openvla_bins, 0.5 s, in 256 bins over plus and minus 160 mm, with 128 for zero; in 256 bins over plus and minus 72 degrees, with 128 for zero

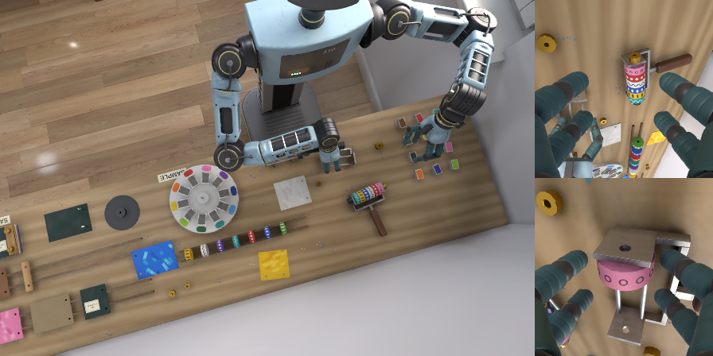R 230 -62 1141, 23 35 91, -12 -92 38, 55, tips 19 -36 131, 19 36 132, -19 35 131, -19 -35 131. L 470 -90 984, -16 50 85, 26 85 -45, 54, tips 19 35 131, 19 -35 131, -19 -35 131, -19 35 131. Base. Camera 1164, 0 -12 -99

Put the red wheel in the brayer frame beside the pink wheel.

107 133 80 128 128 128 126 128 128 128 128 128 128 128 128 128 128 128 128 128 128 128 128 128 128 124 128 128 128 128 128 128 128 128 128 128 128 128 128 128 128
